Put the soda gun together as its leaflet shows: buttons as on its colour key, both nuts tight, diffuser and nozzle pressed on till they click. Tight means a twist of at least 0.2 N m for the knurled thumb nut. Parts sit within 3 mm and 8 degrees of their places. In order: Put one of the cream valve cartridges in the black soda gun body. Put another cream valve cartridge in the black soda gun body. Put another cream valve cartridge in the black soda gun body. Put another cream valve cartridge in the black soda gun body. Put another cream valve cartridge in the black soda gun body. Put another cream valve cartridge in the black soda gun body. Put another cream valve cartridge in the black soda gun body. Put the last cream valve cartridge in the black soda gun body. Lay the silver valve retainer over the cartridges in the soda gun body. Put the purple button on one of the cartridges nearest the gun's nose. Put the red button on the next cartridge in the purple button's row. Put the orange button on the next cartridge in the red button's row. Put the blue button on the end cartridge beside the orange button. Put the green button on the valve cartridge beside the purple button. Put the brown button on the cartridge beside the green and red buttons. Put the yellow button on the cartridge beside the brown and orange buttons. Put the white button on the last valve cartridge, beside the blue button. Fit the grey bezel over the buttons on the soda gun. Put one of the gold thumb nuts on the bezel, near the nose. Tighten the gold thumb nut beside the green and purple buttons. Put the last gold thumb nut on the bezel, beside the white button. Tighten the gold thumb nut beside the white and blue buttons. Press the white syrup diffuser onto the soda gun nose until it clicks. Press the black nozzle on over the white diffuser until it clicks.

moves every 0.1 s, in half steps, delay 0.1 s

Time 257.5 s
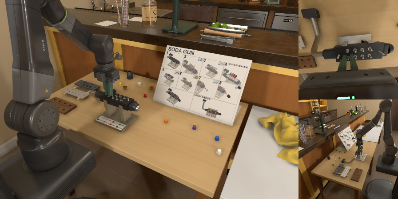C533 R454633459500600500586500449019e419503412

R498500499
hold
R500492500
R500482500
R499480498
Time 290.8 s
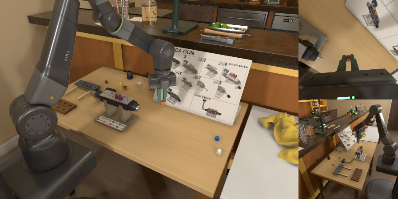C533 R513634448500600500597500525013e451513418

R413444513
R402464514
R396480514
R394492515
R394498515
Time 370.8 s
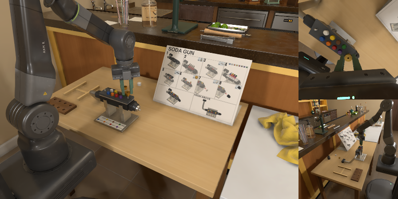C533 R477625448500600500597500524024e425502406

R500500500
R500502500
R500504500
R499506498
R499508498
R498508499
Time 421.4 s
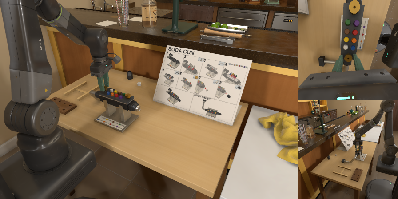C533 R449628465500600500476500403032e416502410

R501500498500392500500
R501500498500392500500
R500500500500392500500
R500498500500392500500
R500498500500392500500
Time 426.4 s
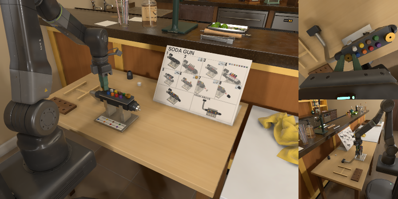C533 R449628465500600500550500413024e416502410

R500500500500608500500
R500500500500608500500
R500500500500608500500
R500500500500608500500
R500500500500608500500
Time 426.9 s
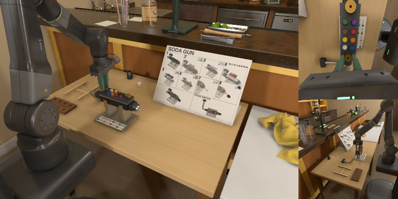C533 R449628465500600500451500413024e416502410

R500500500500608500500
R500500500500608500500
R500500500500608500500
R500500500500582500500
R500500500500540500500
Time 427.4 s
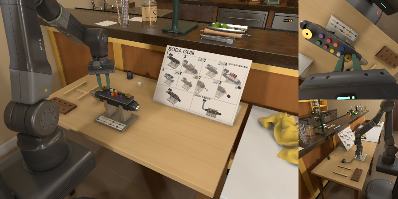C533 R449628465500600500400500494024e416502410

hold
hold
R500500500500500500510
R500500500500500500508
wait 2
R499500498500492500500
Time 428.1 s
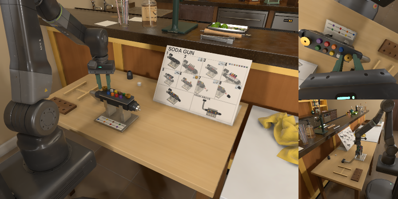C533 R449628465500600500400500504034e416502410

R499500498500454500500
R501500498500412500500
R500498500500396500500
R500498500500394500500
R499500498500392500500
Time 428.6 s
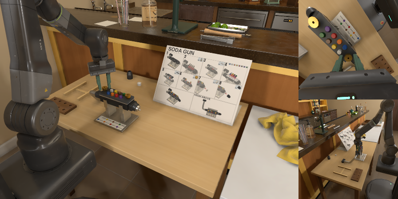C533 R449628465500600500412500452032e416502410

R501500498500392500500
R500498500500392500500
R500500500500392500500
R499500498500392500500
R499500498500392500500
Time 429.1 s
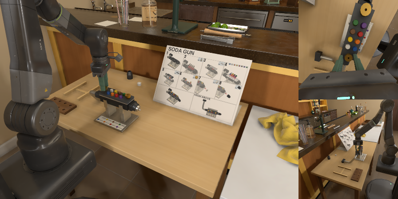C533 R449628465500600500496500400032e416502410

R501498498500392500500
R500498500500392500500
R500500500500392500500
R501500498500392500500
R501500498500392500500
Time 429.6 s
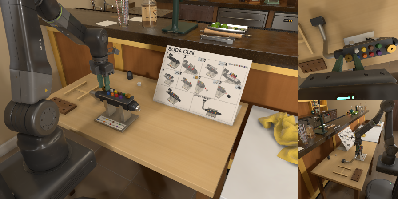C533 R449628465500600500584500445032e416502410

R501498498500392500500
R498500499500392500500
R498500499500394500500
R501500498500394500500
R501498498500392500500
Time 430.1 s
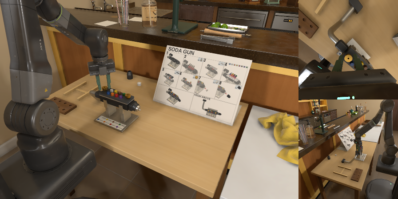C533 R448628465500600500590500543032e416502410

R500498500500392500500
R500500500502392499500
R501500498502392501500
R499498498500392500500
R500498500500392500500
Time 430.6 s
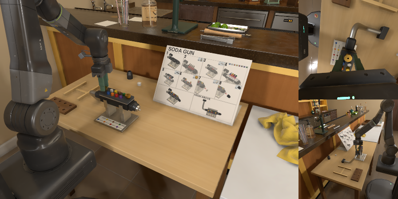C533 R449628465500600500509500600032e416502410

R500500500500392500500
R501500498500392500500
R499500498501400498500
R499498498500438500500
R500498500500478500500
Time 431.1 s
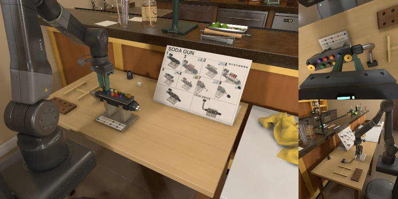C533 R449628465500600500421500561032e416502410

hold
hold
R499500498500502500468
hold
hold
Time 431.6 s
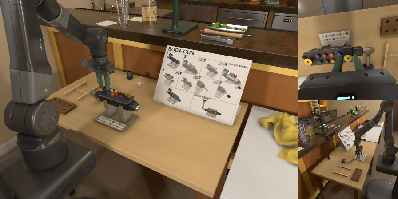C533 R448628465500600500416500554032e416502410

hold
hold
hold
R500500500502506501500
R500500500502544501500
R500500500502586501500
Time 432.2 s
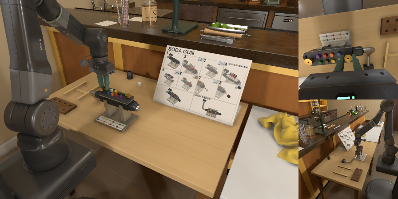C533 R449628465500600500417500555024e416502410

R500500500502606501500
R500500500502608501500
R500500500500608500500
R500500500500608500500
R500500500502608501500
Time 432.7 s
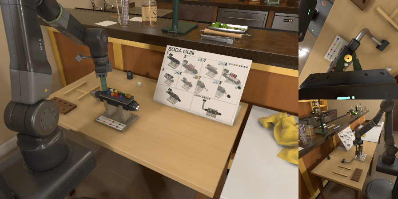C533 R449628465500600500495500600024e416502410

R500500500502608501500
R500500500500608500500
R500500500500608500500
R500500500500606500500
R500500500500608500500
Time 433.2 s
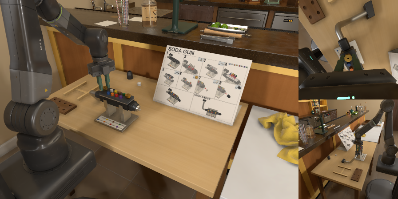C533 R449628465500600500583500556024e416502410

R500500500500608500500
R500500500500608500500
R500500500500608500500
R500500500500608500500
R500500500500608500500
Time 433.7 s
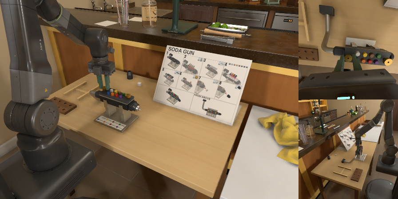C533 R449628465500600500591500458024e416502411

R500500500500608500500
R498500499500608500500
R498500499500606500500
R498500499500606500500
R500500500500608500500
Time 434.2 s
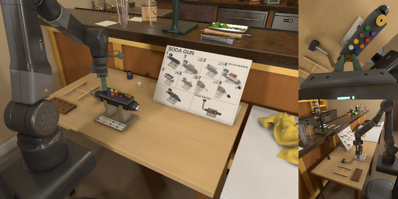C533 R449628465500600500511500401024e416502410

R500500500500608500500
R500500500500608500500
R500500500500608500500
R500500500500608500500
R500500500500608500500
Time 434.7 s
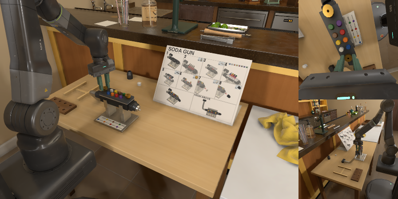C533 R449628465500600500421500439024e416502410

R500500500500600500500
R500500500500562500500
R500498500500522500500
hold
hold
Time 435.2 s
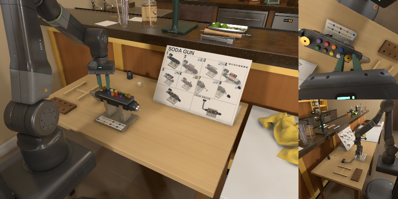C533 R449628465500600500400500503024e416502410

R500498500500500500510
R500498500500500500508
hold
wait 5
R499500498500492500500
R499500498500454500500
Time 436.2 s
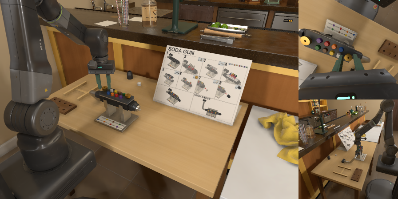C533 R449628465500600500400500504032e416502410

R500500500500414500500
R500500500500396500500
R501500498500392500500
R499500498500392500500
R499498498500392500500
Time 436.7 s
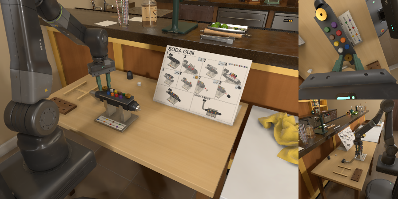C533 R449628465500600500425500434032e416502411

R500498500500392500500
R501500498500392500500
R501500498500392500500
R500500500500392500500
R500500500500392500500
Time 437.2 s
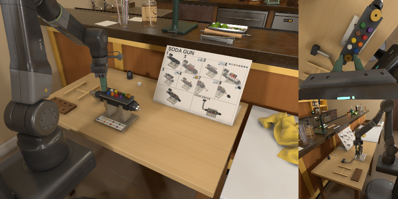C533 R449628465500600500518500402032e416502410

R501500498500392500500
R499498498500394500500
R498498499500394500500
R500500500500392500500
R501500498500392500500
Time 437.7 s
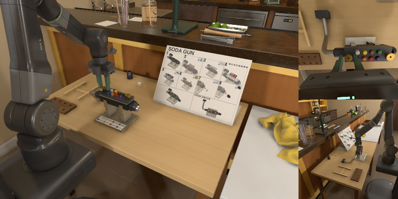C533 R448628465500600500593500464032e416502410

R501498498500392500500
R501498498500392500500
R500500500500392500500
R498500499501392498500
R498500499501392498500
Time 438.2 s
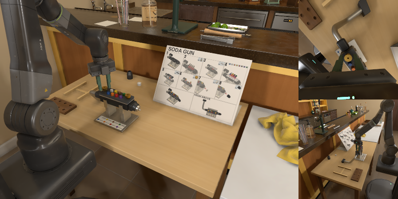C533 R449628465500600500579500561032e416502411

R501498498500392500500
R501498498500392500500
R501500498500392500500
R500500500500392500500
R500500500500394500500
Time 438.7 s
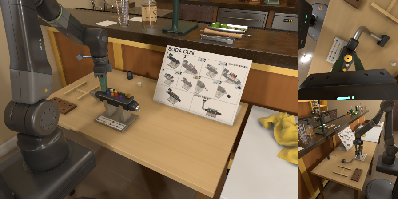C533 R449628465500600500488500599032e416502410

R499498498500392500500
R499498498500400500500
R500500500500438500500
R500500500500478500500
hold
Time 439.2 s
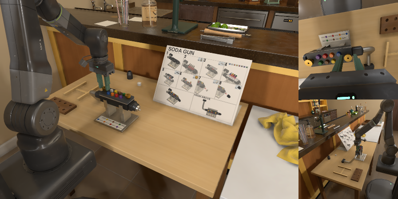C533 R449628465500600500416500554032e416502411

hold
R501500498500502500468
hold
hold
hold
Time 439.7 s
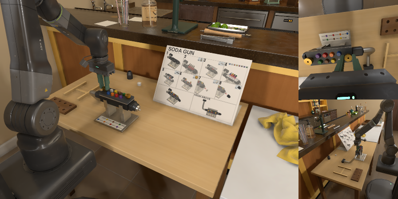C533 R449628465500600500415500553023e416502411

R498498499502506501500
R498498499502544501500
R498498499500586500500
R498498499500606500500
R498498499500608500500
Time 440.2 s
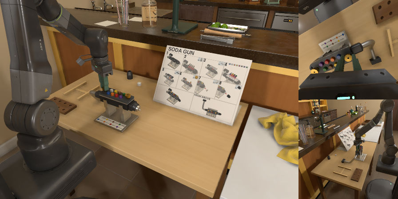C533 R449628465500600500445500584023e416502410

R498498499500608500500
R498498499500608500500
R498498499500610500500
R498498499500610500500
R498498499500608500500
